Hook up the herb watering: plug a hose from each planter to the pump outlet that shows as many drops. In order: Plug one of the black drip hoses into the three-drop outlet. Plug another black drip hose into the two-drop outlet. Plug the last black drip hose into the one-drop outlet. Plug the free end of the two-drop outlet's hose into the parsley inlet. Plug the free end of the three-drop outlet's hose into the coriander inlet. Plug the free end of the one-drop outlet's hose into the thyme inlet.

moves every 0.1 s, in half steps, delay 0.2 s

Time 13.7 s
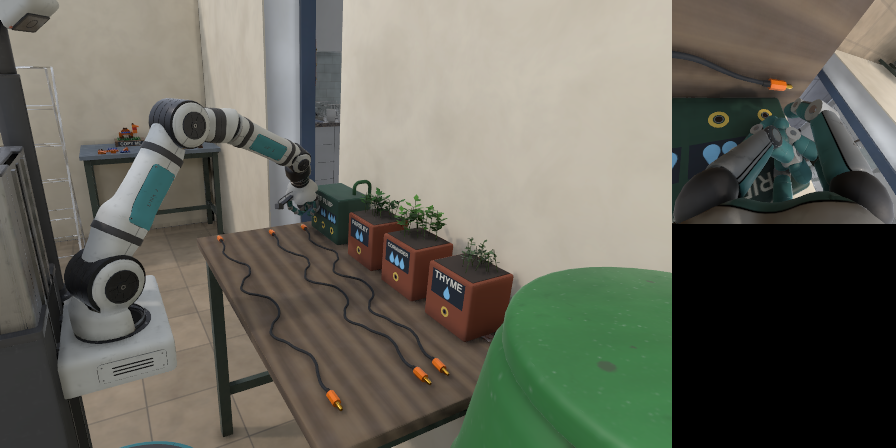C520 R478620601507583555509445583020t500531591i513496646m493487608r502492625l486496646e418534488

hold
hold
hold
hold
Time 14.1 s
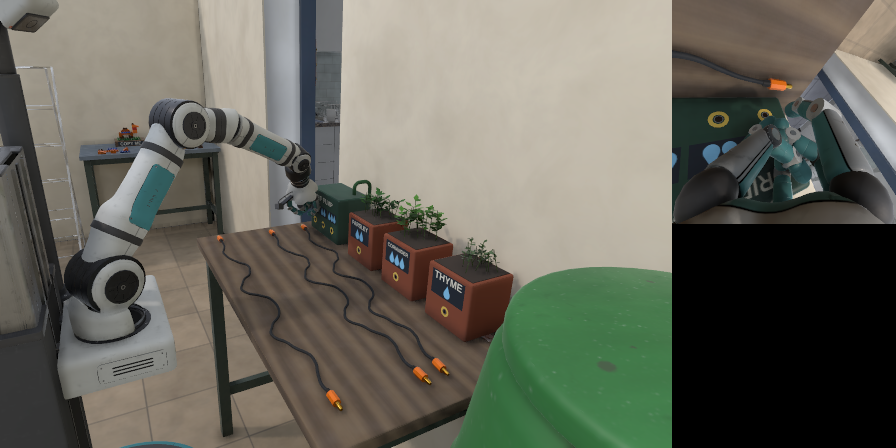C520 R478620602507583555509444583020t500531592i516495646m493486608r502492625l483495646e418534488

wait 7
R500496494r510492483
hold
hold
hold
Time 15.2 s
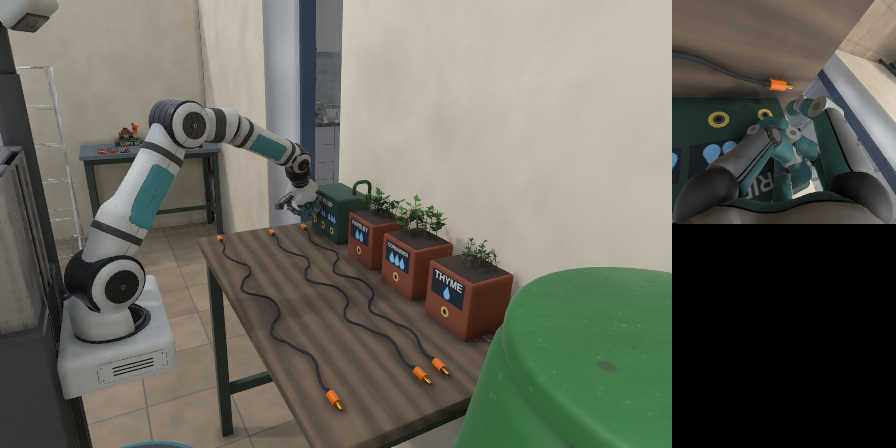C520 R478620601507583555509444583020t500531591i517494646m493487608r502492625l482495646e418534488

R500528496
R500556494502500500500
R500558496
R498540496
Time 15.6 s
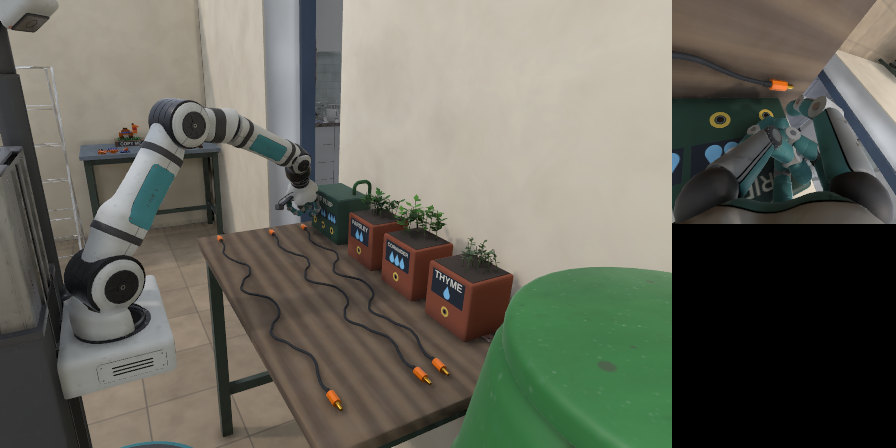C520 R478624601506583555509444583020t500531591i517494646m493486608r502492625l482495646e419535489

R496524496
R494514494
R484504490
R472498485
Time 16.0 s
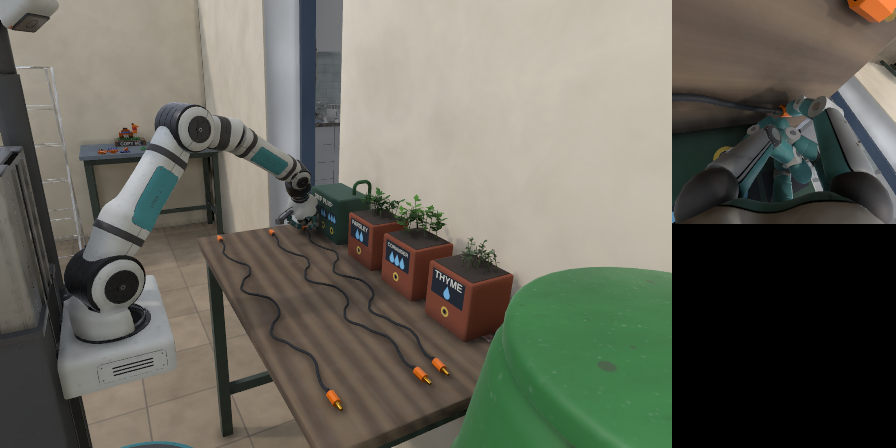C520 R478632601507583556509444582020t500531592i517494646m493486608r502492625l482495646e420536490

R466496481
R470492483
R482474490
R496454496498498502500
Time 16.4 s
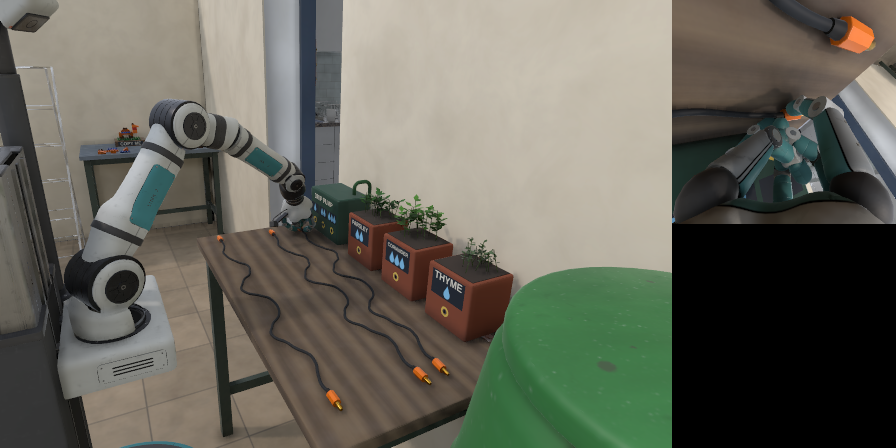C520 R472633598507583556509444582020t500531591i517494646m493486608r502492625l482495646e417533487

R504454500488490502500
R508462502478480501500
R510466502472474501500r510492483
R510468500474474499500
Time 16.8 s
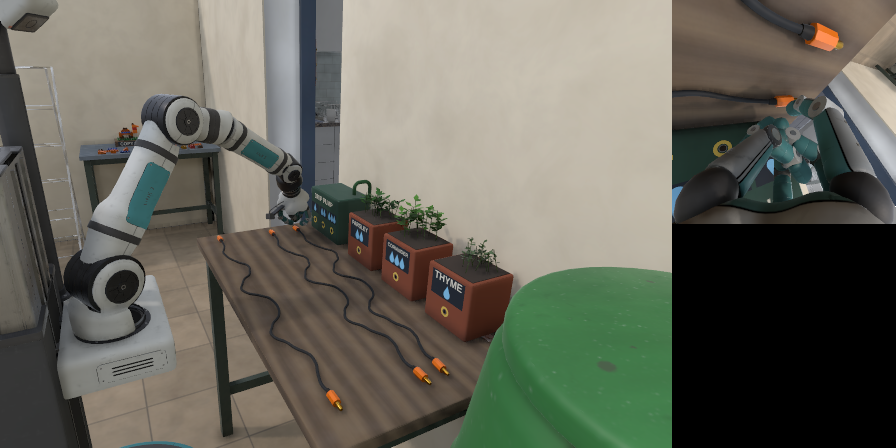C520 R471625597503586551505449586020t500531592i517494646m493486608r502492625l482495646e417533487

R506480498484484500500
R500492498
hold
hold
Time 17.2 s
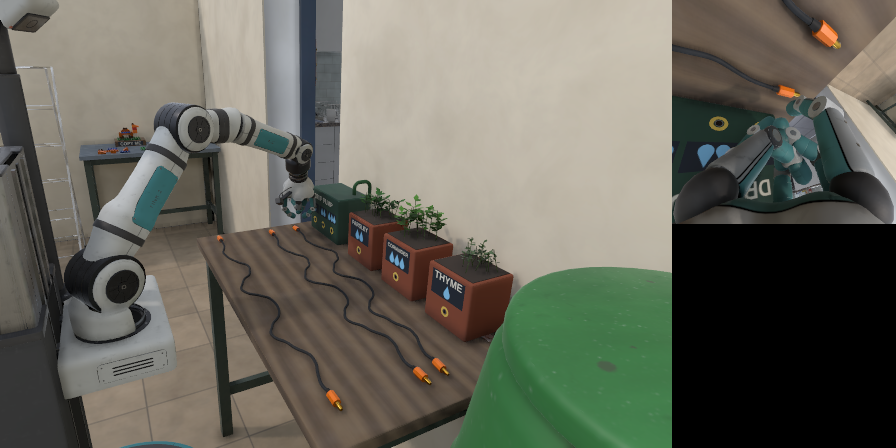C520 R473620597497593537492463592020t500531591i517494646m493486608r502492625l482495646e419537492

Ri496501500l504501500
hold
hold
hold
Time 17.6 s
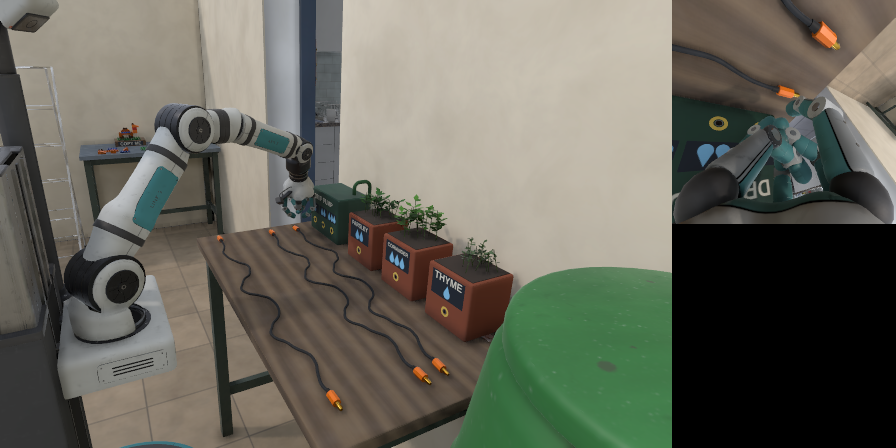C520 R472620597497593537493462592020t500531592i515495647m493486608r502492625l484495647e419537492

Rl501500500
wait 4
R500506498498488500500
R500516498496476498500
R502520500494470498500
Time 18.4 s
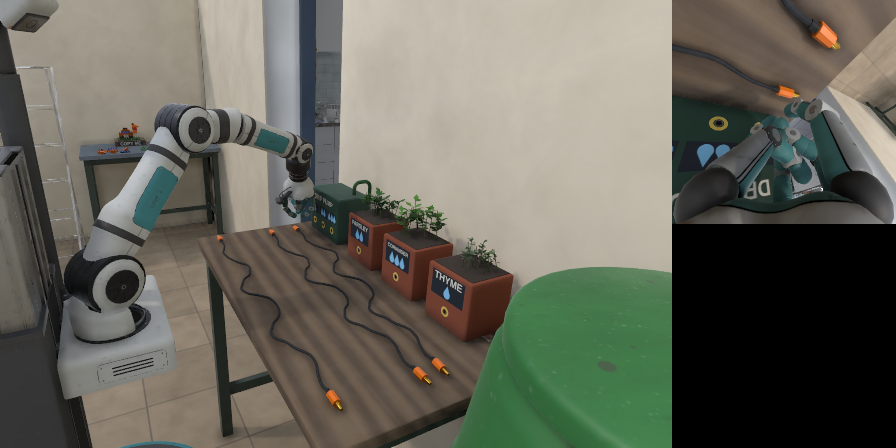C520 R472621597495593537489463592020t500531592i513496646m493486608r502492625l486496647e420538492

R500520500494470498500
R500520498494470498500
R500520498494472498500
R500528498494484498500
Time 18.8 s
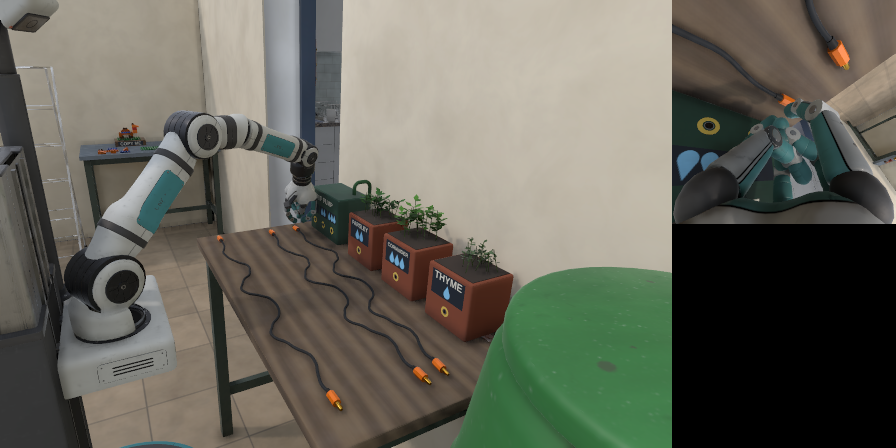C520 R472626598489595531468468589020t500531591i513496646m493486608r502492625l486496647e423542496

R498534500492494498500
R498528500
R498518498
R500508496
